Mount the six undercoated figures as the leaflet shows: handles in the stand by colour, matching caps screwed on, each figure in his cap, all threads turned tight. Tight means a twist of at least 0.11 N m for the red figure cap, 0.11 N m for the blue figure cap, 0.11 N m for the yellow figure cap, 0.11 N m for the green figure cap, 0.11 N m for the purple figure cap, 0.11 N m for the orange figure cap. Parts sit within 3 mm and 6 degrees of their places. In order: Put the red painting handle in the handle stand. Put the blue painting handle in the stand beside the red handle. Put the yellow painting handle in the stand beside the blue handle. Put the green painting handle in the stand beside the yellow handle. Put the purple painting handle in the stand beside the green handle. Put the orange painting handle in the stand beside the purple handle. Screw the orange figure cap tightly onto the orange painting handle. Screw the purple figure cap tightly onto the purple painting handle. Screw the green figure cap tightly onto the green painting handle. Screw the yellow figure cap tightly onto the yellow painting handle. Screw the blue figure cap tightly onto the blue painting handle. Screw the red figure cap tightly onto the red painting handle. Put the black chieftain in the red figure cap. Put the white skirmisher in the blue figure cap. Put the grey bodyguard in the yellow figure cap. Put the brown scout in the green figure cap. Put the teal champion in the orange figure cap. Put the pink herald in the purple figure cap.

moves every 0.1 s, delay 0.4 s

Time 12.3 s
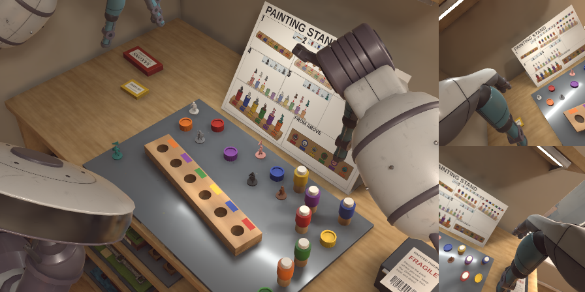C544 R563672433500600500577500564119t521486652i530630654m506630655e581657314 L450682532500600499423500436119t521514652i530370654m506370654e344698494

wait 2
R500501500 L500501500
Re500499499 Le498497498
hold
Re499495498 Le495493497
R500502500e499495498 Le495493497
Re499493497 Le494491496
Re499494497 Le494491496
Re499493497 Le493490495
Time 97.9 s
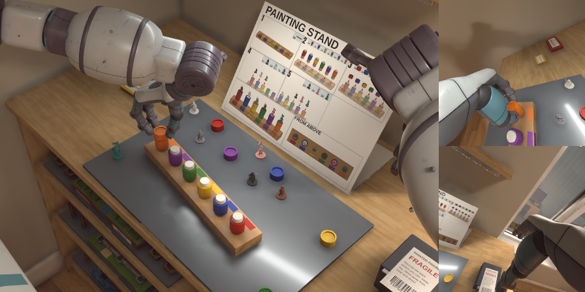C544 R579649405509599508582488556119t521486652i530630654m506630655e564602269 L466723493499600499589500454024t521464653i534419655m509419654e381645489

L498505500500549499500i497514496e468480504
L498504500500558499500e456477503
L498505500500561499500e447478500
L498504501500562499500e441478496
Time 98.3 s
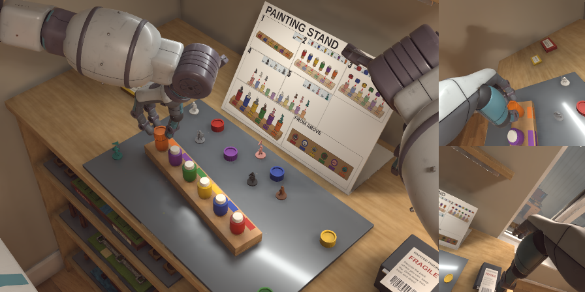C544 R579649405509599508582488556119t521486652i530630654m506630655e564602269 L466724493499600499583500444022t522462653i534420654m508419654e380644489

L497504501500562499500e438478492
L497504501499560499500e441480489
L497505500499557499500e449482488
L498505501499552498500e461483490
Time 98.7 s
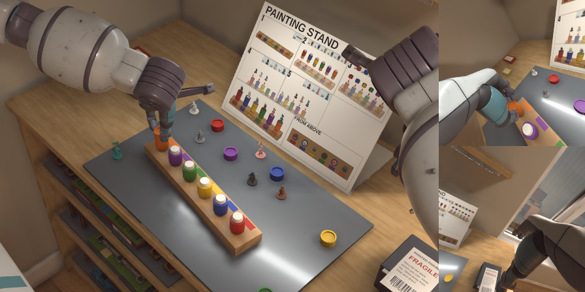C544 R579649405509599508582488556119t521486652i530630654m506630655e564602269 L466724493499600500522500403022t522462653i534420654m508419654e365635490

L498504502499544498500e472485492
L498505502498538499500e483488495
L499504502498534499500e490491497
L499505502499531499500e498491500
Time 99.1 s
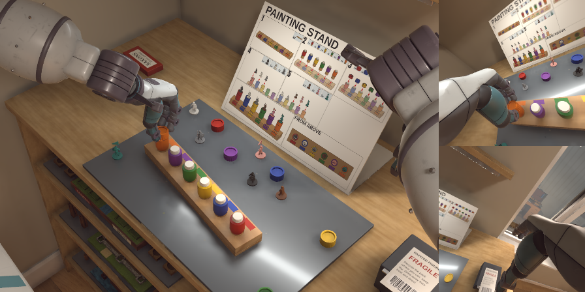C544 R579649405509599509582488556119t521486652i530630654m506630655e564602269 L465724492498600500443499418022t522462653i534420654m508419654e344627487

L498505502499527499500
L499504502499525500500
L500505502499523500500
L500505502499523500500
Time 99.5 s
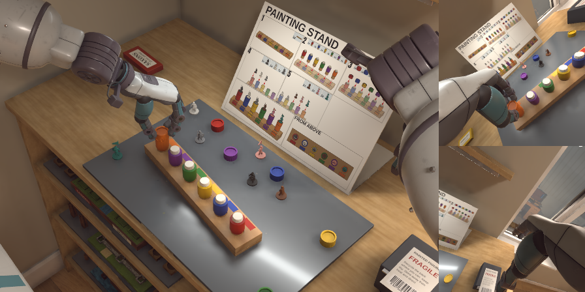C544 R579649405509599509582488556119t521486652i530630654m506630655e564602269 L465724492499600500408499462022t522462653i534420654m508419654e337622485

L499504502499523500500
L499505501499525501500
L500505501499529501500
L500505501499533501500t501472490i498515495e517516505
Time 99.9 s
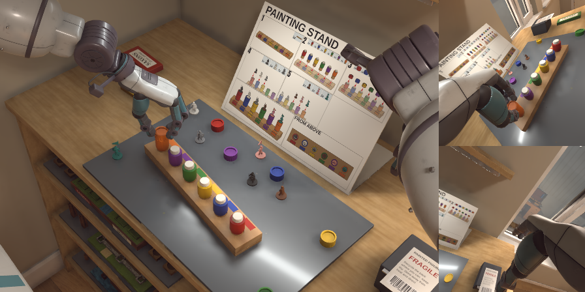C544 R579649405509599508582488556119t521486652i530630654m506630655e564602269 L465724493500600501400500497022t522462653i534420654m508419654e338619486

L501505500499537500500e523517506
L501505500499542500500e532516508
L502505500499545501500e540512508
L501507498500545501500e545511508
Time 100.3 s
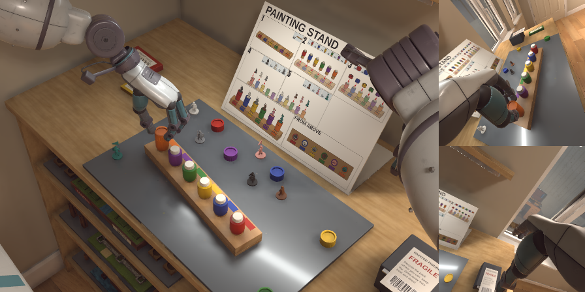C544 R579649405509599508582488556119t521486652i530630654m506630655e564602269 L465724493500600500405500532022t522462653i534420654m508420654e342620487

L501507497500544501500e545509507
L500508497500544502500e546508506
L500508497500543502500e546507505
L499507497500543502500t501470489i498514496e543505503
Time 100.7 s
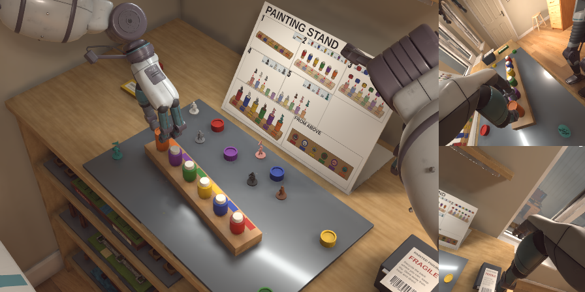C544 R579649405509599508582488556119t521486652i530630654m506630655e564602269 L465724493501600500436501577022t522463653i534421654m508420654e352626490

L498508497500539502500e538504502
L498507498500534502500e532503501
L498507499500526502500
L498507499500518502500
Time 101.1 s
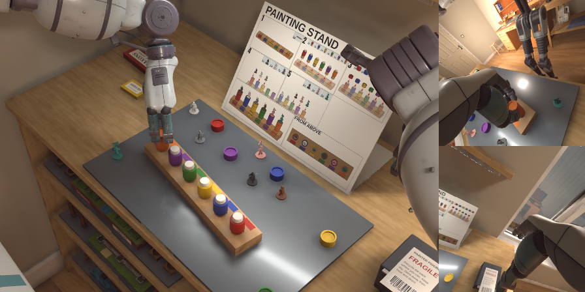C544 R579649405509599508582488556119t521486652i530630654m506630655e564602269 L466725493502600500491500600022t524464653i534420654m508422653e369628492

L497507499500510502500
L497507499500505502500
hold
hold
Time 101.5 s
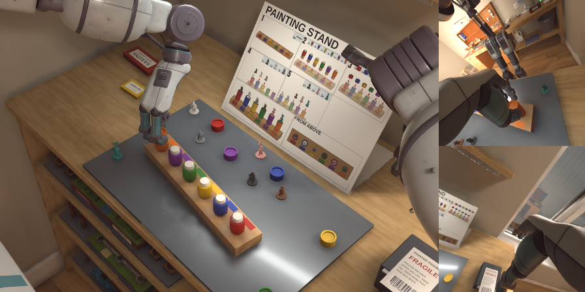C544 R579649405509599508582488556119t521486652i530630654m506630655e564602269 L466725492502600500537500593021t530463653i535419655m507424652e380628493

L498507500t497473491i497514496m501508497
L499503502500500500500t497487496i498507498m500504498
L500499504t500501500i500501500m500501500
Li501500500m499500500
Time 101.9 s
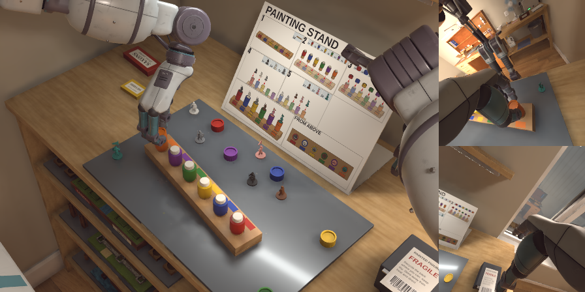C544 R579649405509599508582488556119t521486652i530630654m506630655e564602269 L465725492500600500545500589021t530463653i535419655m507424652e382628492

Li500499500m500499500
L500500500500500500500t500499500
L500499499t500500499i500499500m500498500
L500493498t499505499i500495499m500494500
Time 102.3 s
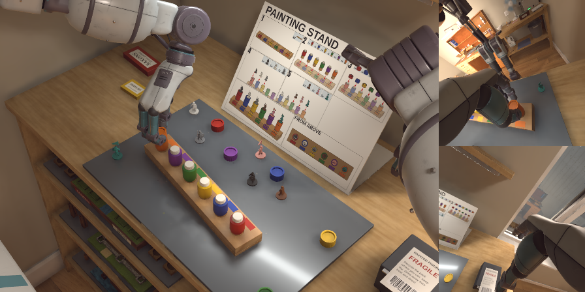C544 R579649405509599508582488556119t521486652i530630654m506630655e564602269 L465724493501600500545500589023t529464653i534418655m507424652e382628493

L500487497t495508500i499493499m501489501
L500486498t494507501
L499490498499500501500t494503500i499498500m501495501
L499495499t497500500m501499501
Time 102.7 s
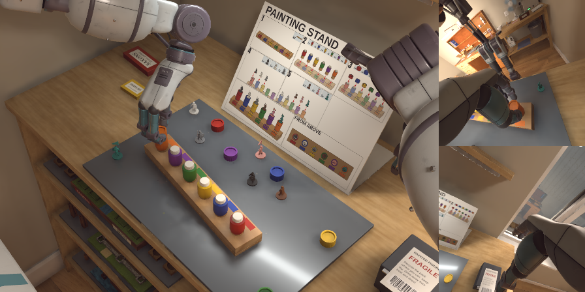C544 R579649405509599508582488556119t521486652i530630654m506630655e564602269 L466724493501600500545500589026t530466653i535417655m507422653e382628493

Lt498500500
Li500501500
hold
hold
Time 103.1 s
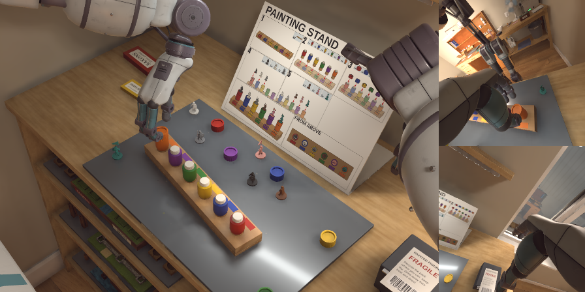C544 R579649405509599508582488556119t521486652i530630654m506630655e564602269 L465719492500600500545500589042t524473653i534410654m508411654e381626493

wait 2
Le499505499
Le496514498
Le494521497
Le494524496
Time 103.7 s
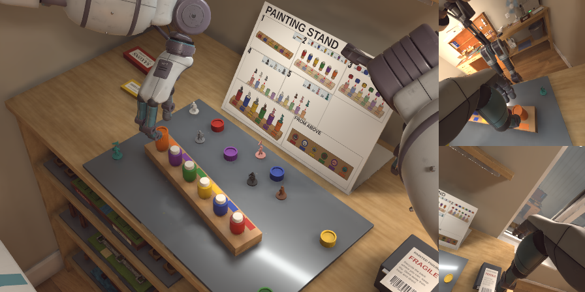C544 R579649405509599508582488556119t521486652i530630654m506630655e564602269 L465718492500600499545501589041t522473653i534411654m509411654e381626493

Le495523495
Le495523495
Le496524494
Le497524494
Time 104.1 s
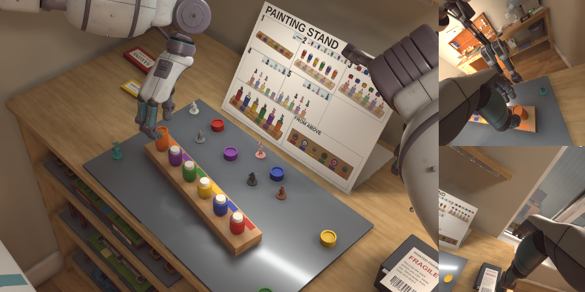C544 R579649405509599508582488556119t521486652i530630654m506630655e564602269 L465718492500600499545501589041t522473653i534411654m509411654e380631492

L501499501501500500500e498523493
Le499524493
Le499525492
Le500524491
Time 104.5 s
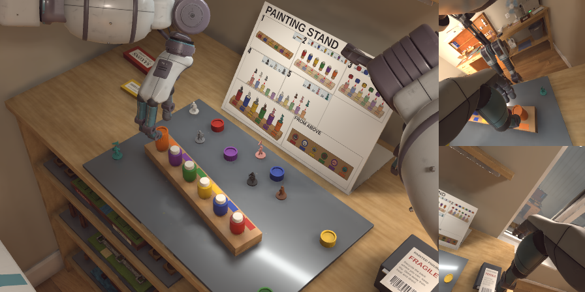C544 R579649405509599508582488556119t521486652i530630654m506630655e564602269 L465719492500600499545501589041t522473653i534411654m509411654e378641490

L500500500e501522491
Le501515494
hold
hold
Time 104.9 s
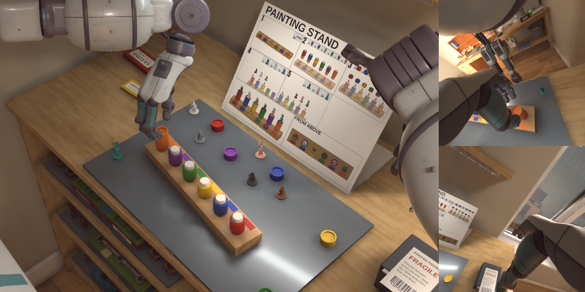C544 R579649405509599508582488556119t521486652i530630654m506630655e564602269 L466718492500600499545500589041t522473653i534411654m509411654e377650487

hold
hold
L502499500500494500500t499501500i500498500m500498500e498494502
L506497500500487500500t499505500i500495500m500495500e496489504
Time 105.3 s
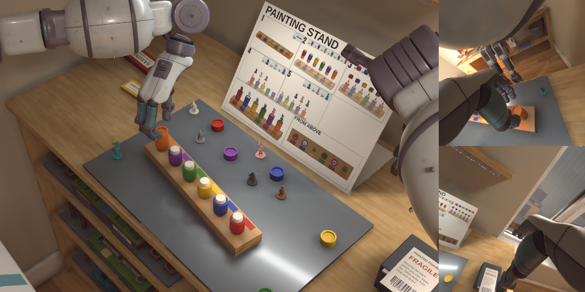C544 R579649405509599508582488556119t521486652i530630654m506630655e564602269 L465718492500600500545500589041t522473653i534411654m509411654e377656485

L511497501500477500500t500507500i500493500m500493500e493492503
L515500500500468499500e489500500
L518503500500460499500e482504498
L520504501500455499500e477509495
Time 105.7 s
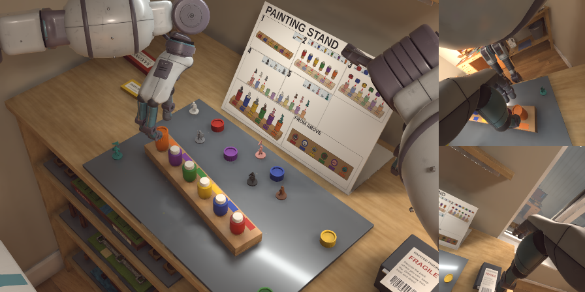C544 R579649405509599508582488556119t521486652i530630654m506630655e564602269 L466718492500600500543500590042t522473653i534411654m509411654e377656485

L520506501499453499500e474511493
L521507500499452498500e471509493
L522506501500452498500e470503494
L522507500500453498500
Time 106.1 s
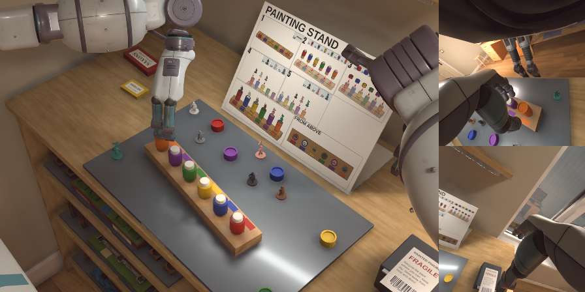C544 R579649405509599508582488556119t521486652i530630654m506630655e564602269 L472718492499600501503499600055t521480653i534404654m509404654e373654485

L521508500500454498500
L521508500501456498500
L520509500501458498500
L520509500501460498500e491514492
